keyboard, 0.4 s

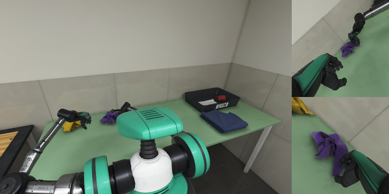R -215 736 1010, -2 100 3, -41 -4 91, 30, tips 15 24 124, 21 69 125, 4 69 125, -13 70 122, -28 72 109. L -389 579 732, 1 98 17, -8 17 -98, 33, tips 15 -23 124, 21 -71 126, 4 -71 125, -13 -71 121, -27 -73 109. Base. Camera 774, 0 45 89, 100 -1 0

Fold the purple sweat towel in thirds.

R> a1 f9 w8 i2 j1
